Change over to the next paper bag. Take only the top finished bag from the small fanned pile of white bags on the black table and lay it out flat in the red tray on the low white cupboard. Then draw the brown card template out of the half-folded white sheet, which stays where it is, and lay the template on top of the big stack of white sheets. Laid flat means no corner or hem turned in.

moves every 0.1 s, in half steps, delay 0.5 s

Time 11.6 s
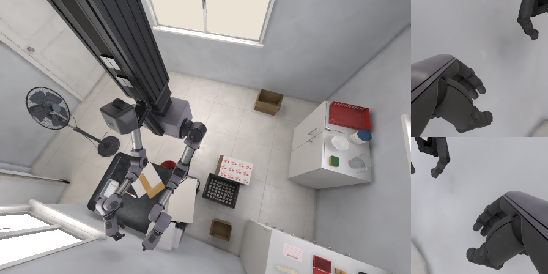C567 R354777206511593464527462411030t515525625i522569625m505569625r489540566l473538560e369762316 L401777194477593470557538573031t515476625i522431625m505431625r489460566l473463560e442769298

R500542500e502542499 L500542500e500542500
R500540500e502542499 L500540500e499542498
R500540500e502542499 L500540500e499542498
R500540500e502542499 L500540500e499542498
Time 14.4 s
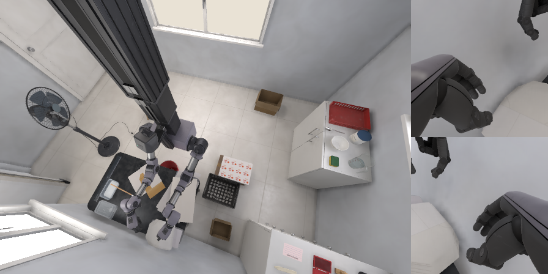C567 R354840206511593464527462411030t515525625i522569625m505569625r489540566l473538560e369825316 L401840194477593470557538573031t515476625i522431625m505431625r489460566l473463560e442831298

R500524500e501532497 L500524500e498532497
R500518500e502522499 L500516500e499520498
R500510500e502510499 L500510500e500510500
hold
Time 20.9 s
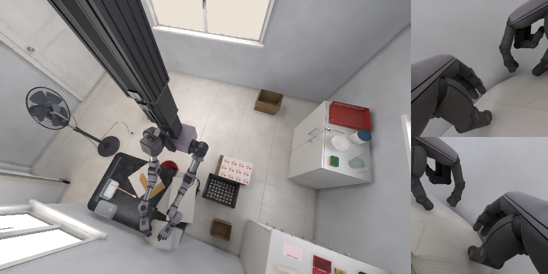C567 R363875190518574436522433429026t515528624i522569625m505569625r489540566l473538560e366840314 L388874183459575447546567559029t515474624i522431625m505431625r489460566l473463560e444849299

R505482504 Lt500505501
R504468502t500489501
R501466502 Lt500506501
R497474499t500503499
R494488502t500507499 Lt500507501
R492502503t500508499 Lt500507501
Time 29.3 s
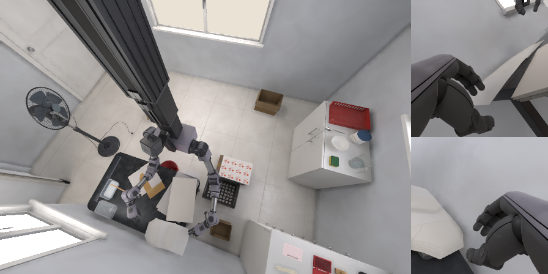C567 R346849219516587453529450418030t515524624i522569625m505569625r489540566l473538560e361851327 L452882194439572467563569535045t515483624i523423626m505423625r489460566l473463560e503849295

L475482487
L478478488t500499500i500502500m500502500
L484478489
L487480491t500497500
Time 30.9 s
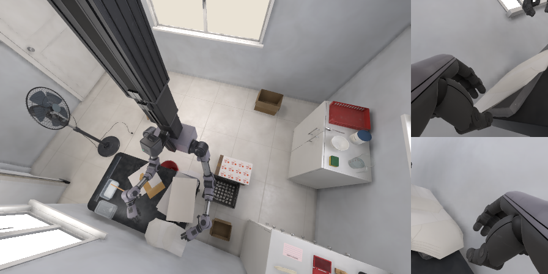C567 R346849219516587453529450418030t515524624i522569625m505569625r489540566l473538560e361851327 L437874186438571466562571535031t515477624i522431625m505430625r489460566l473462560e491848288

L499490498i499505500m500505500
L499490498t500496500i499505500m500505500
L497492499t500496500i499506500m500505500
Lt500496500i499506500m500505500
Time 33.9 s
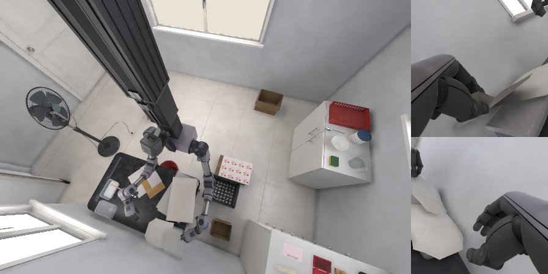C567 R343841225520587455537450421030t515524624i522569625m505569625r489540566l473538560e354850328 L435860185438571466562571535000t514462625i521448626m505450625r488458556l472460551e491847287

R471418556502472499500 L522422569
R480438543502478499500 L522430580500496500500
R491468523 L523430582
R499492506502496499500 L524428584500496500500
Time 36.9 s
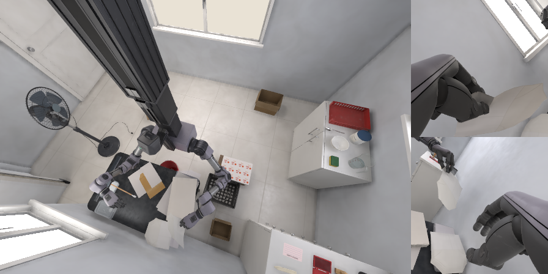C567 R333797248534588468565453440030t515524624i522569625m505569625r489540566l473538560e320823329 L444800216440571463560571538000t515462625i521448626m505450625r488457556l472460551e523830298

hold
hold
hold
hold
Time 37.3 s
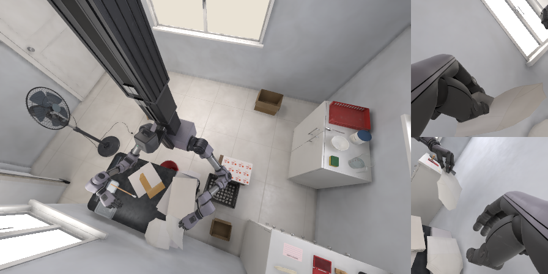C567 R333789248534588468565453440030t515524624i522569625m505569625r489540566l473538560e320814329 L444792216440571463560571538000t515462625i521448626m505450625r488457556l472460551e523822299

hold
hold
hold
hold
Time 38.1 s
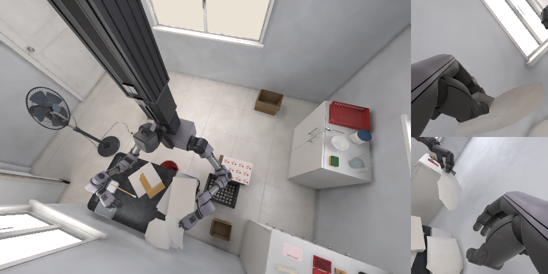C567 R333789248534588468565453440030t515524624i522569625m505569625r489540566l473538560e320814330 L444792216440571463560571538000t515462625i521448626m505450625r488457556l472460551e523821299

B501501501
B501503503
B501508506
B501512509
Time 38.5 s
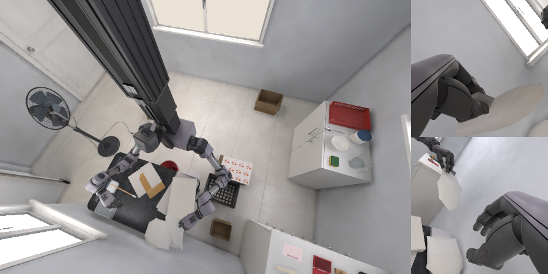C567 R333789248534588468565453440030t515524624i522569625m505569625r489540566l473538560e320814330 L444792216440571463560571538000t515462625i521448626m505450625r488457556l472460551e523821299

B501517512
B502521516
B502526519
B503530523
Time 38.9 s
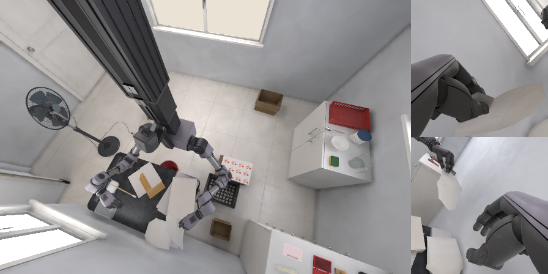C567 R334789247535588468565453441030t515524624i522569625m505569625r489540566l473538560e321814329 L445792216440571463560571538000t515462625i521448626m505450625r488457556l472460551e524821299

B503534526
B503538530
B503542532
B503545534
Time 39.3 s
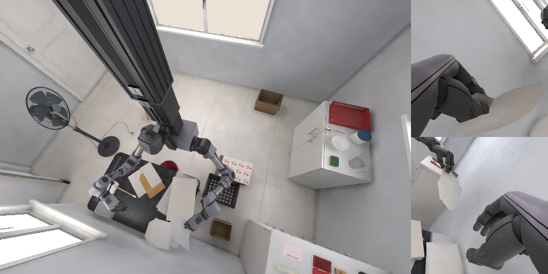C567 R344789242536588470567453443030t515524624i522569625m505569625r489540566l473538560e328814323 L456792214441571461559571540000t515462625i521448626m505450625r488457556l472460551e532821300

B504549537
B504552540
B504556543
B503560545
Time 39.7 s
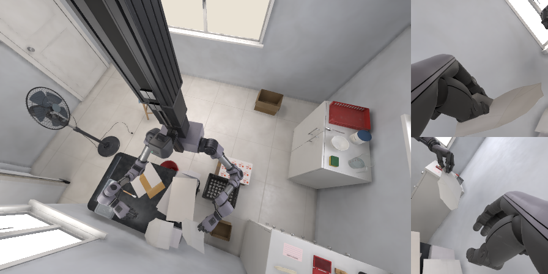C567 R366789230538588472571453448030t515524624i522569625m505569625r489540566l473538560e345814311 L480792211444571457556571544000t515462625i521448626m505450625r488457556l472460551e550821303

B503562547
B504565549
B504566551
B504570553
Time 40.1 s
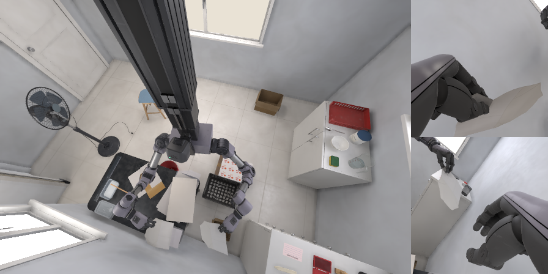C567 R400789218540588477576453456030t515524624i522569625m505569625r489540566l473538560e370814295 L515792210449571451551571549000t515462625i521448626m505450625r488457556l472460551e575821308

B504572555
B504573556
B504575558
B504577558
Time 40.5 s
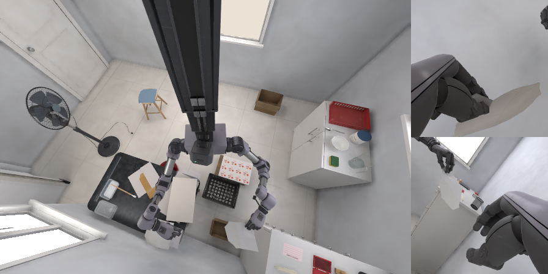C567 R445789207543588482582453466030t515524624i522569625m505569625r489540566l473538560e405814279 L560792215456571445544571556000t515462625i521448626m505450625r488457556l472460551e606821320

B504579559
B504578559
B504578560
B504580562
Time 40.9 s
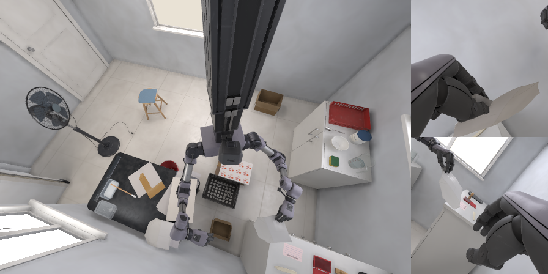C567 R498789201545588489586453480030t515524624i522569625m505569625r489540566l473538560e447814267 L611792228465571438534571562000t515462625i521448626m505450625r488457556l472460551e640821339

B504580561
B504579560
B504580561
B504579561
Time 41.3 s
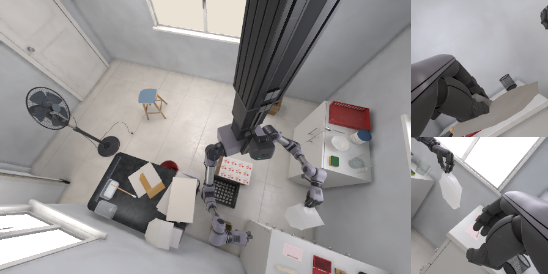C567 R557789205547588497588453494030t515524624i522569625m505569625r489540566l473538560e495814261 L663792250476571433523571567000t515462625i521448626m505451625r488457556l472460551e672821365

B504578560
B504576557
B504575557
B504573556
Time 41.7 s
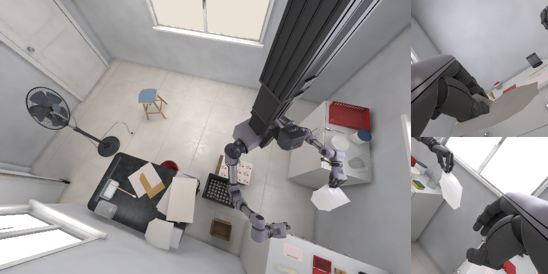C567 R615789219546588505588453510030t515524624i522569625m505569625r489540566l473538560e544814264 L711792282488571430511571570000t515462625i521448626m505451625r488457556l472460551e701821397

B504572555
B504569552
B504567551
B503565550
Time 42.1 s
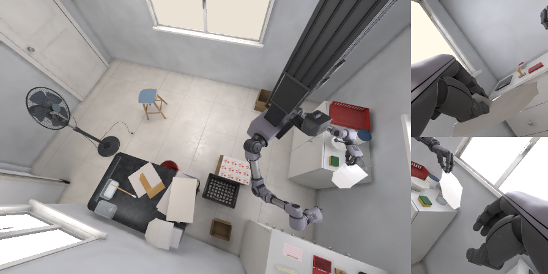C567 R669789243545588513585453525030t515524624i522569625m505569625r489540566l473538560e592814275 L753792322500571429499571571000t515462625i521448626m505451625r488457556l472460551e723821433

B503561547
B504559545
B504556542
B504552539
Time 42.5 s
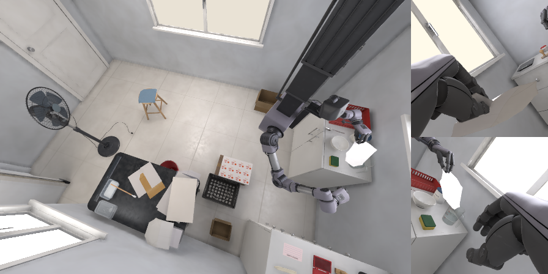C567 R714789273542588520580453538030t515524624i522569625m505569625r489540566l473538560e633814292 L785792364512571430488571570000t515462625i521448626m505451625r488457556l472460551e738821469

B504549538
B503545535
B503542532
B503538529
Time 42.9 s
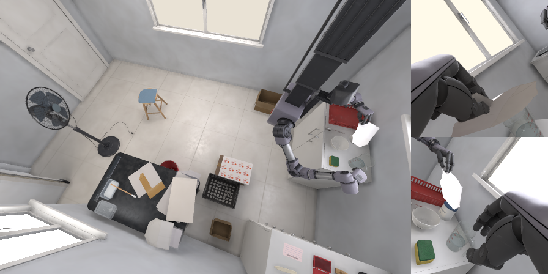C567 R749789305539588526574453549030t515524624i522569625m505569625r489540566l473538560e667814312 L807792405521571433478571567000t515462625i521448626m505451625r488457556l472460551e746821502

B503534526
B503530523
B502525519
B502521516
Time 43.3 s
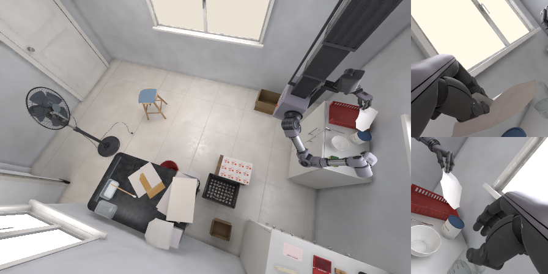C567 R774789333536588530568453556030t515524624i522569625m505569625r489540566l473538560e691814331 L821792439528571435471571565000t515462625i521448626m505451625r488457556l472460551e749821528

B501517513
B501512509
B501508506
hold
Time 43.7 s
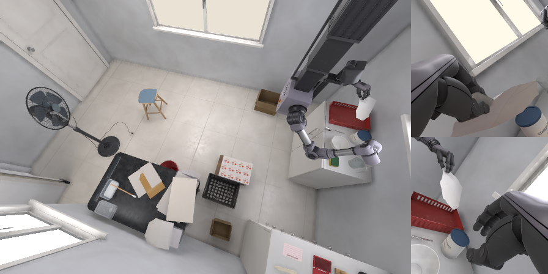C567 R790789355534588533563453562030t515524624i522569625m505569625r489540566l473538560e707814346 L828792464533571438466571562000t515462625i521448626m505451625r488457556l472460551e749821547

hold
hold
hold
hold
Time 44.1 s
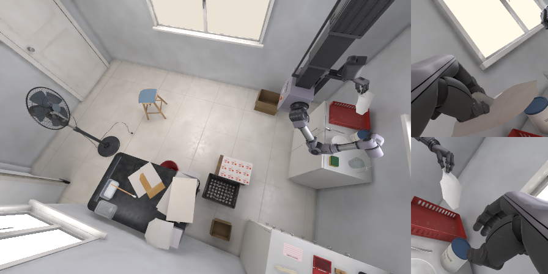C567 R797789366532588534561453564030t515524624i522569625m505569625r489540566l473538560e714814355 L830792476536571439464571561000t515462625i521448626m505451625r488457556l472460551e749821557

hold
hold
hold
hold
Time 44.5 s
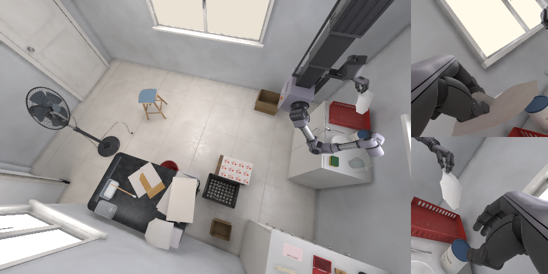C567 R797789367532588534561453564030t515524624i522569625m505569625r489540566l473538560e715814355 L831792477536571439463571561000t515462625i521448626m505451625r488457556l472460551e749821558

hold
L524534490500504500500
L547568477500510500500
L559586465500514500500
L557582467500514500500
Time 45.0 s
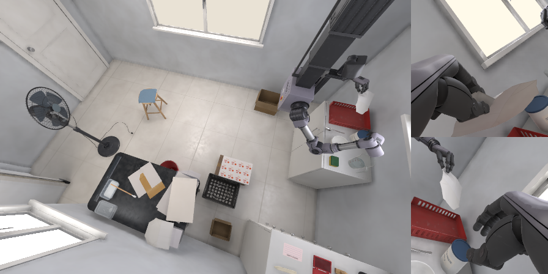C567 R797789367532588534561453564030t515524624i522569625m505569625r489540566l473538560e715814355 L831792477536571439463571561000t515462625i521448626m505451625r488457556l472460551e749821558

L554582473500512500500
L550584478502510499500
L534582486502506499500
L518578495503504501500
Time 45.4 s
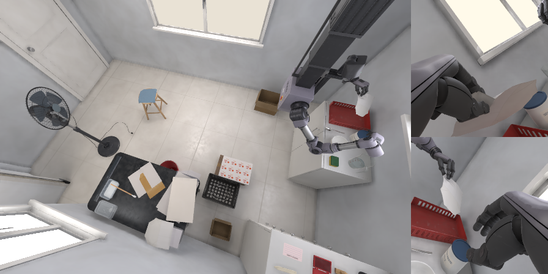C567 R797789367532588534561453564030t515524624i522569625m505569625r489540566l473538560e715814355 L837801474533571438466571562000t515462625i521448626m505451625r488457556l472460551e750825551

L506578506506500501500
L497576511506500501500
L493570519507500503500
L492560524507500503500
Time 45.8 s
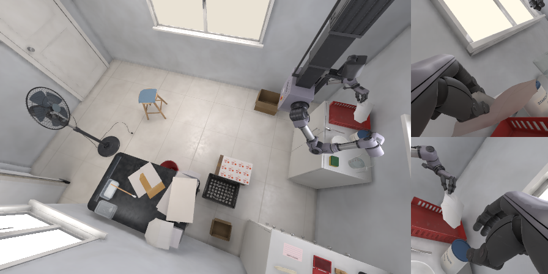C567 R797789367532588534561453564030t515524624i522569625m505569625r489540566l473538560e715814355 L847818469528571435472571565000t515462625i521448626m505451625r488457556l472460551e755829537

L490554530509500504500
L487550532512500504500
L487544527512500504500
L491542523510500505500
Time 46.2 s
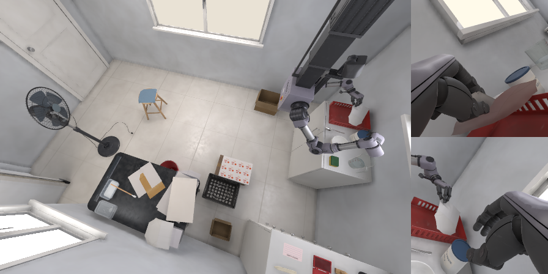C567 R797789367532588534561453564030t515524624i522569625m505569625r489540566l473538560e715814355 L848834470526573437472569567000t515462625i521448626m505451625r488457556l472460551e754831534

L494542520510500505500
L493540519512500504500
L494526513
L498510504
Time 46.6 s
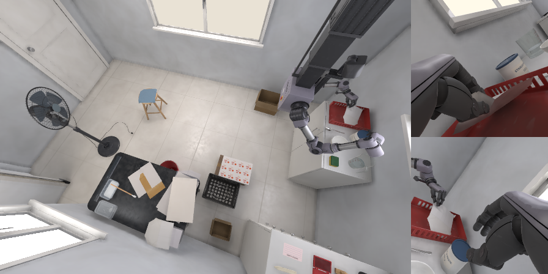C567 R797789367532588534561453564030t515524624i522569625m505569625r489540566l473538560e715814355 L846846476524578442470563572000t515462625i521448626m505451625r488457556l472460551e751832537

hold
hold
hold
hold
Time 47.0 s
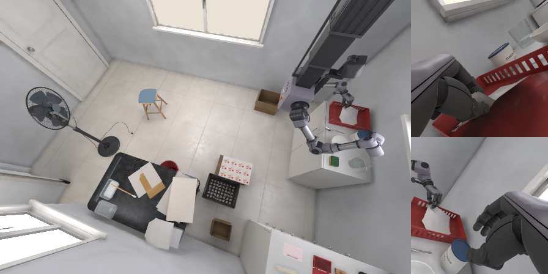C567 R797789367532588534561453564030t515524624i522569625m505569625r489540566l473538560e715814355 L844854480522583448469556576000t515462625i521448626m505451625r488457556l472460551e749833538

L499498498
hold
L499500498
hold
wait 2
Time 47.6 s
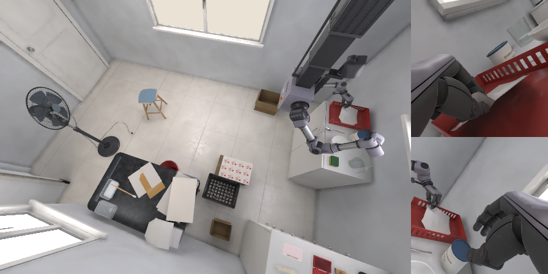C567 R797789367532588534561453564030t515524624i522569625m505569625r489540566l473538560e715814355 L844854480522583448469556576000t515462625i521448626m505451625r488457556l472460551e749833538

L498512504508500505500
L497524507513500506500i499510496
L498520504512500504500t501489496i499507497m500502498r500501502l500501502
Lt500496498i500499499m500496499r500501505l500501504
Lt500502499i501495499m500492500r500502509l501502508
Lt500503500i501495499m500492501r500502508
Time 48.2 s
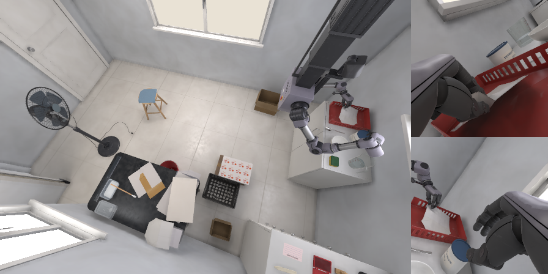C567 R797789367532588534561453564030t515524624i522569625m505569625r489540566l473538560e715814355 L844854480522583448469556576000t515462625i521448626m505451625r488457556l472460551e749833538

Li500495499m500494501r500501505
Li500497500m500498500r500500502l500500502
Lt500504500i500496500m500497500r500500501
hold
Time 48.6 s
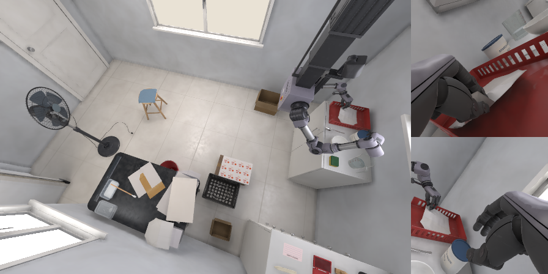C567 R797789367532588534561453564030t515524624i522569625m505569625r489540566l473538560e715814355 L843858481519587454467550580000t515461625i521447626m505450625r488458558l472461552e749833537

hold
Lm500499500
Lt500503500i500497501m500496500
hold
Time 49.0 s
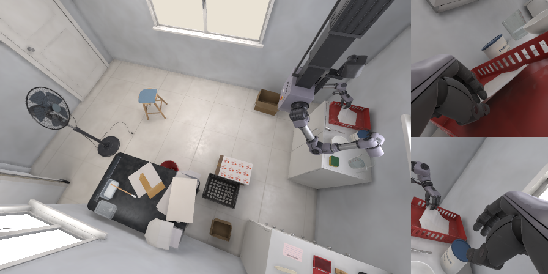C567 R797789367532588534561453564030t515524624i522569625m505569625r489540566l473538560e715814355 L843858481519587454467550580008t515464625i521442625m505442625r489460565l473462559e749833537

hold
Li500499500m500499500
Lt500504500i500496500m500497500
hold
hold
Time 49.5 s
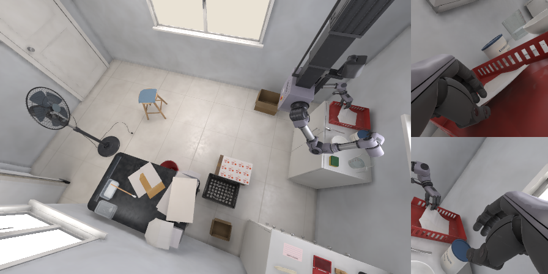C567 R797789367532588534561453564030t515524624i522569625m505569625r489540566l473538560e715814355 L843858481519587454467550580014t515468624i522438625m505439625r489460566l473462560e749833537

hold
hold
L499498503m500499500
L494490513t500501500
R494504499498500501500t500501500i500499500m500499500 L490480525
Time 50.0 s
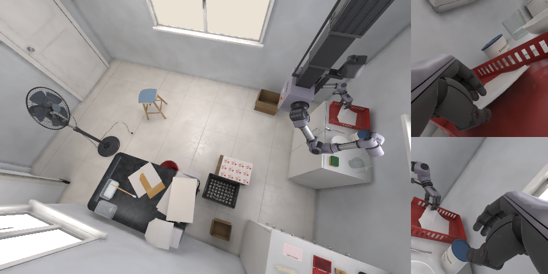C567 R797789367532588534561453564030t515524624i522569625m505569625r489540566l473538560e715814355 L843858481519587454467550580024t515473624i522434626m505434625r489460566l473462560e749833537

R469524496494502506500t500503500i500498500 L487476532i500499500m500499500
R443546491490504511500t501511498i500495499m500495499r500500498l500500498 L485474533t500501500
R429558488487504513500t500502500i500498500m500498500r500500499l500499500 L484472531t500501500i500498500m500499500
R426562488486504516500t500507498i500496499m500496499l500500499 L485462533
R429560488486504516500t499497501i500501501m500500501r500500501l500500501 L488446534
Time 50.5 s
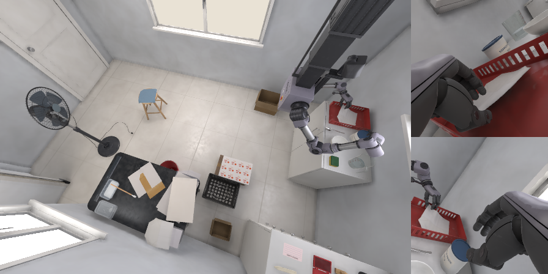C567 R797789367532588534561453564030t515524624i522569625m505569625r489540566l473538560e715814355 L843856483519587454467550580027t515474624i522433626m505432625r489460566l473462560e749833538

R426560488486504516500t500502500i500499500m500499500 L485430533
R424562489486504516500t501513496i500494498m500494498r500500498l500500499 L473430522504502502500
R426562488486504516500t500500501i500498500m500498500r500500501l500500501 L458440505507504503500
R426560488486504516500t500502500i500499500m500499500r500500501l500500501 L441452481513506506500
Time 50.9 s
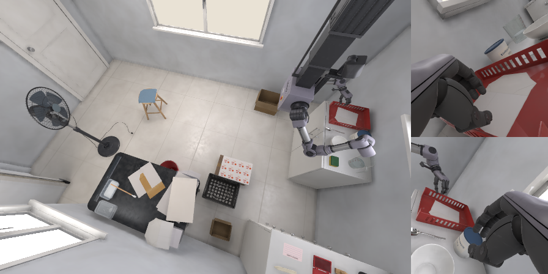C567 R786799365526593526565463566021t516530624i522566625m505566625r489540565l473537559e705818352 L840851489519587454467550580029t515475624i522431626m505431625r489460566l473462560e746831547

R428558486486504516500t501507498i500496499m500496499r500500499l500500499 L425464460519508507500
R428560486486504516500t500498501i500500501m500499501r500500501l500501500 L415470447521510508500
R430556487487504513500t500502500i500499500m500499500r500500499l500500499 L413470444523512507500
R455536493491502508500t501511496i500495498m500495498r500500499l500500499 L412470447524512508500
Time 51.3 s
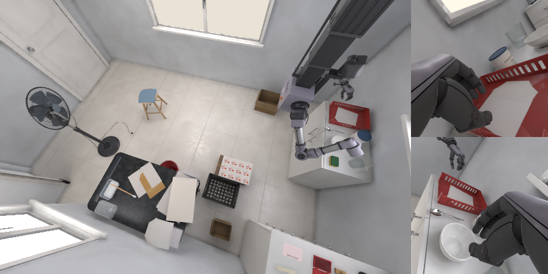C567 R770812362517597516571477566010t516537622i522562624m505562624r489540565l473538559e687822345 L835837495518588456467548581030t515475624i522430626m505431625r489460566l473462560e745824558

R483514496t499496501i500499500m500500501r500500501l500500501 L414470446524512508500
Ri500501501r500500501l500500501 L418470448523512509500
L423470449521512508500
L448482466515508505500
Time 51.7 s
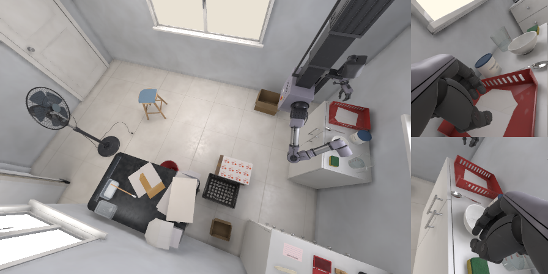C567 R755824359506600506575491566008t516538623i522561625m505560624r489540565l473538559e666818339 L819830487512594467470535589030t515475624i522430626m505431625r489460566l473462560e742824561

L480494487
L498500501
hold
hold
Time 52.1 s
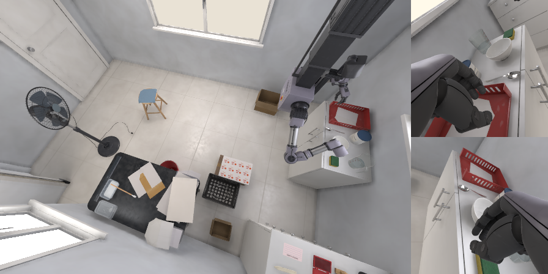C567 R751828358504600503575495566010t515535624i522560625m505560625r489540566l473538559e658814336 L801824477505598482476518595030t515475624i522430626m505431625r489460566l473462560e744833546

B500498499
B499495496
B497491493
B496486490
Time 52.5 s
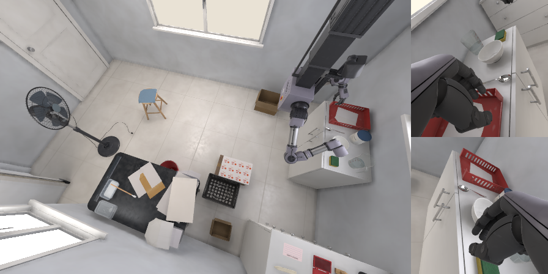C567 R751828358504600503575495566013t515533624i522561625m505560626r489540566l473538560e658814336 L797822475504599487478514597030t515475624i522430626m505431625r489460566l473462560e745837533

B495482488
B495479485
B494476483
B492472480
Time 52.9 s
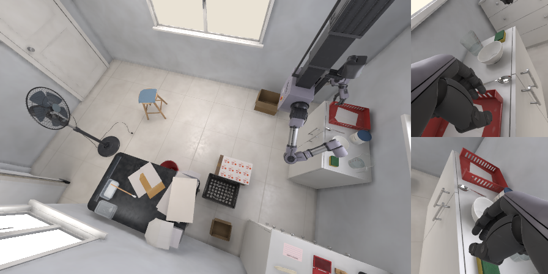C567 R750828357504600503576495565013t515533624i522561625m505561626r489540566l473538560e657814335 L796822473503599487479514597030t515475624i522430626m505431625r489460566l473462560e745837532

B491468478
B490464474
B489461472
B488457469
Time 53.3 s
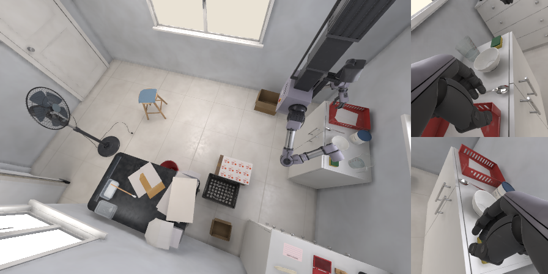C567 R741828347504600503578495562013t515533624i522561625m505561626r489540566l473538560e649814330 L792822461503599487483514598030t515475624i522430626m505431625r489460566l473462560e743837524

B487454467
B486452465
B485448463
B484446461
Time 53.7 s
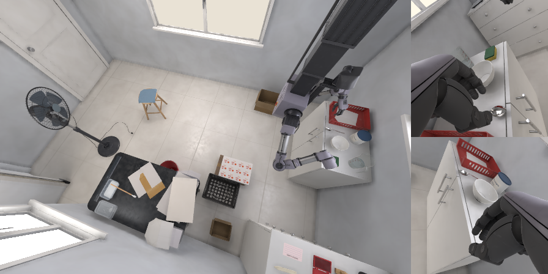C567 R725828332505600503582495557013t515533624i522561625m505561626r489540566l473538560e633814321 L783822442502599486489514598030t515475624i522430626m505431625r489460566l473462560e739837508

B483443459
B482441457
B481437455
B481435453
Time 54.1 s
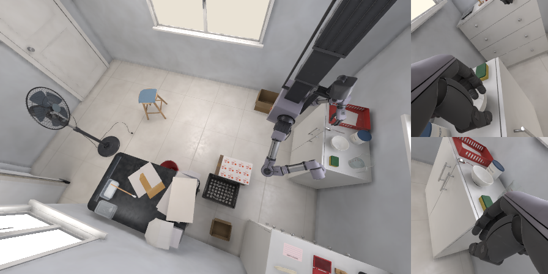C567 R700827311505600502587495549013t515533624i522561625m505561626r489540566l473538560e608814310 L769822416500599486499514599030t515475624i522430626m505431625r489460566l473462560e732837486

B480433452
B480433452
B479431450
B478429448
